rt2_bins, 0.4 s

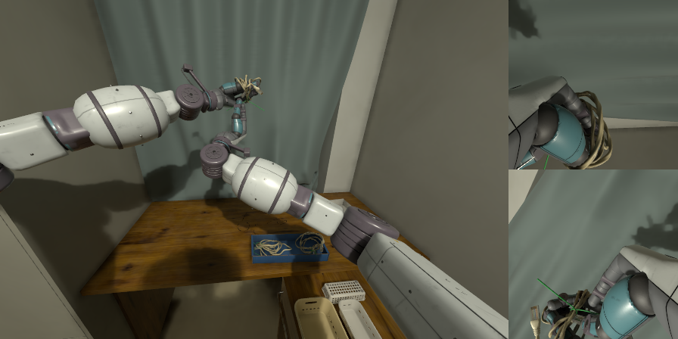R 855 52 741, 41 -12 90, 88 -19 -43, 6, tips 21 39 153, 24 77 155, 9 55 93. L 878 2 813, 9 -93 35, -95 3 32, 0, tips 20 -54 152, 30 -65 154, 6 -64 154. Base. Head 0 23. Camera 179 0 770, 92 0 -39, 0 -100 0

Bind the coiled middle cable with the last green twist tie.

0 128 128 128 128 128 128 255 128 134 128 129 123 128 128 128 128 128 128 128 128 128 128 255 128 128 128 128 128 128 128 128 128 128 128 128 128 128
